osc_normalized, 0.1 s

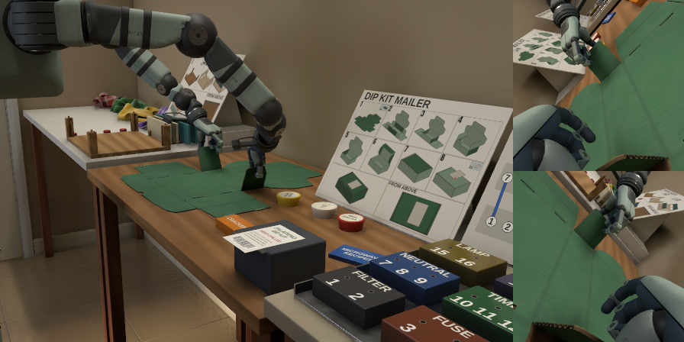R 576 -181 848, 6 17 -98, 31 93 18, 30, tips 12 10 91, 13 68 92, 6 37 62, -9 34 55. L 574 69 849, 5 -16 -99, -30 94 -17, 30, tips 13 -10 91, 13 -68 91, 5 -37 62, -9 -33 55. Base. Camera -124 -1331 1198, 51 83 -25, 85 -52 0

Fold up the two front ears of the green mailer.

[-0.004, -0.008, 0.065, 0.000, 0.000, 0.000, 0.27, 0.000, 0.000, 0.000, 0.000, 0.000, 0.000, 0.000, 0.000, 0.000, 0.000, 0.000, 0.000, 0.003, 0.010, 0.068, 0.000, 0.000, 0.000, 0.27, 0.000, 0.000, 0.000, 0.000, 0.000, 0.000, 0.000, 0.000, 0.000, 0.000, 0.000, 0.000, 0.000, 0.000, 0.000]
